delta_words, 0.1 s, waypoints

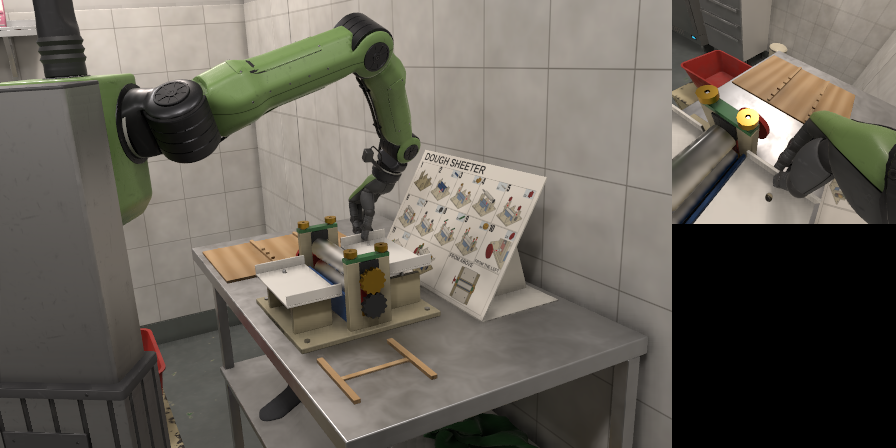R 31 412 1306, -11 94 -33, -55 22 80, 0, tips 14 37 124, 20 51 126, 3 49 124, -13 48 122. Base. Camera 533, -2 28 96, 100 6 0

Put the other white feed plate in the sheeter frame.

R down 3 tipnear 1t502530486i499481491m502492495r501497499 B500500500
